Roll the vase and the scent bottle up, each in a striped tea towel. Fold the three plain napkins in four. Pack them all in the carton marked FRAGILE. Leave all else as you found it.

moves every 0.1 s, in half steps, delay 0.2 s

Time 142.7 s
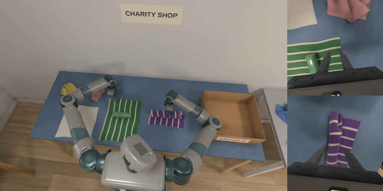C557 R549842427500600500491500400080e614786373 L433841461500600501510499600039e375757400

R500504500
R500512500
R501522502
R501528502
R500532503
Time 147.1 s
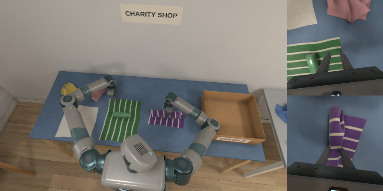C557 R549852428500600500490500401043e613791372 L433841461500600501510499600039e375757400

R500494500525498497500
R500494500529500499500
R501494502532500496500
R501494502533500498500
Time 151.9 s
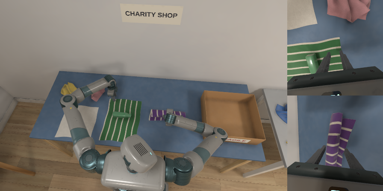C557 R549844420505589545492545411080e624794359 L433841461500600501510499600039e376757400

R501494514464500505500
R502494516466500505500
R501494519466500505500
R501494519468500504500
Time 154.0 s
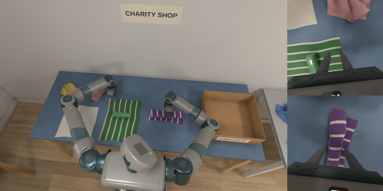C557 R549851429501600500491500400080e612791372 L433841461500600501510499600039e375757400

hold
hold
R499498498500500500495
hold
R500498497500500500495
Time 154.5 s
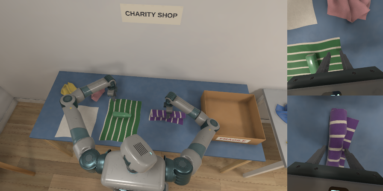C557 R549852429501600500491500400080e612791372 L433841461500600501510499600039e375757400

hold
R500498497500500500495
hold
R499498498500500500495
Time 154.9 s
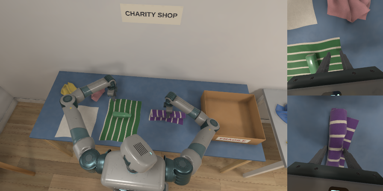C557 R549852429501600500491500400065e612791372 L433841461500600501510499600039e375757400

hold
R502498499501500502495
hold
R500498497500500500495
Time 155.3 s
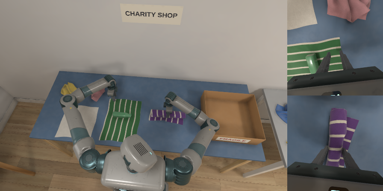C557 R549852429501600500491500400055e612791372 L433841461500600501510499600039e375757400

hold
R499498498500500500495
hold
R502498499500500500495
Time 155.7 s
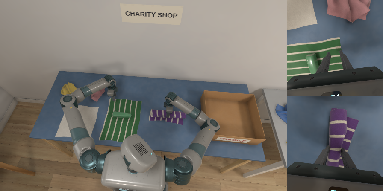C557 R549852429500600500491500400045e612791372 L433841461500600501510499600039e375757400

hold
hold
hold
R500498497502500499495
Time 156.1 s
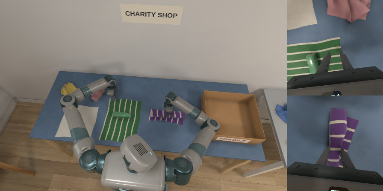C557 R549852429500600500491500400043e612791372 L433841461500600501510499600039e375757400

hold
hold
hold
R500498500506500501500
R500496500510500500500
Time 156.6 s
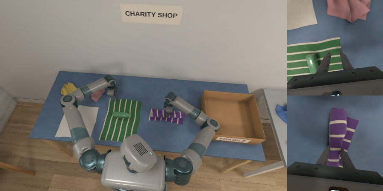C557 R549852429501600500491500400043e613791372 L433841461500600501510499600039e375757400

R500496500517502500500
R500494500524502499500
R500494500529500499500
R502494499532500496500
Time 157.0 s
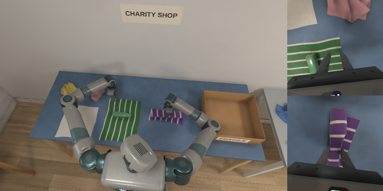C557 R549852429501600508490508401043e614792371 L433841461500600501510500600039e375757400

R500494500533500498500
R500492500533500498500
R500494500533500498500
R500494500532500496500
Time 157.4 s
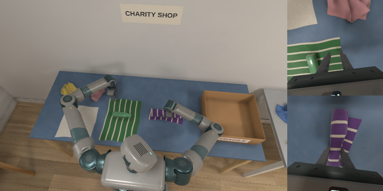C557 R549851429503595530490530405043e620794364 L433841461500600501510499600039e375757400

R500494500533500498500
R500496500533500498500
R500496500535500497500
R500498500534500495500
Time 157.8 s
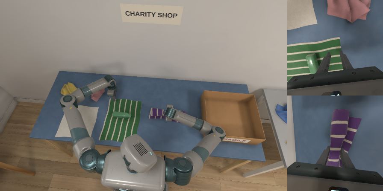C557 R549850430504588547491547412043e622796360 L433841461500600501510499600039e376757400

R498498501534500495500
R501500502532500496500
R500500500533500498500
R500500500533500498500e505526469
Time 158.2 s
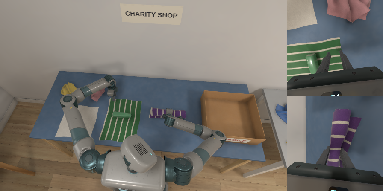C557 R549850430506576564492565424043e623801355 L433841461500600501510499600039e376757400

R500500500532500496500
R501500502529500496500
R500502500523498498500
R499500498517498500500
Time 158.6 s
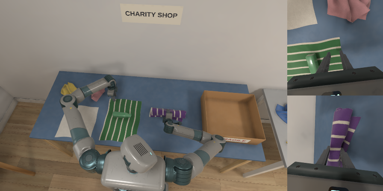C557 R550850431508560580494580441043e624808348 L433841461500600501510499600039e376757400

R499500498510500500500
R499498498504500499500
hold
hold
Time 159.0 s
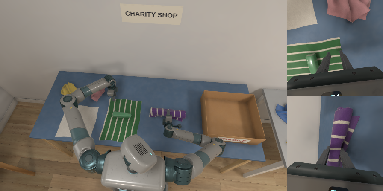C557 R549850431508553584494585447043e624810345 L433841461500600501510499600039e376757400

hold
hold
R501496502500500500510
R502494503500500500518
R502492503
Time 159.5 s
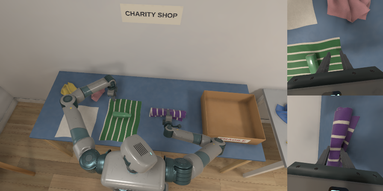C557 R549850431507553585494585447053e624810345 L433841461500600501510499600039e376757400

R501494504500500500513
R502490506
R501494504
R500494497
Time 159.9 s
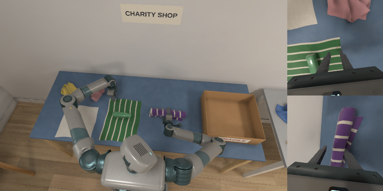C557 R550848432507552585495585448073e624809346 L433841461500600501510499600039e376757400

R499494486
R497494470
R496494458
R494492448
